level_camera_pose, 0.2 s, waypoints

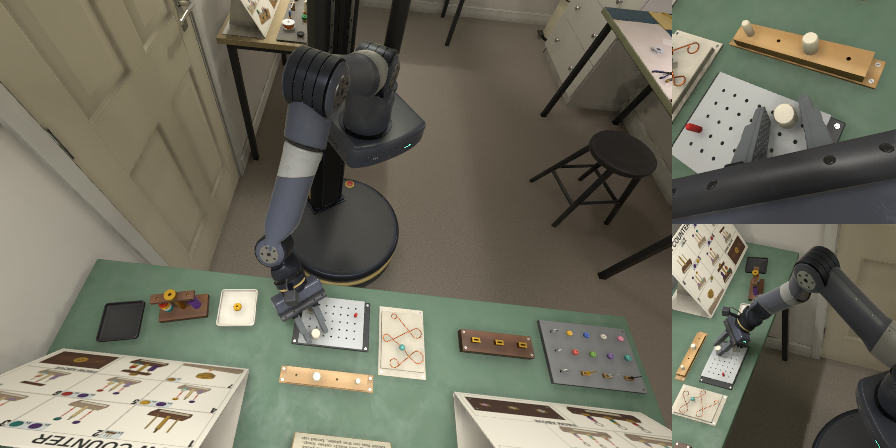R -5 767 179, 41 65 -64, -84 0 -55, 33. Camera 802, 5 85 53, 100 -6 0
R499692295541565436416500445033

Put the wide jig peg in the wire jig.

R499691295541565436416500446034
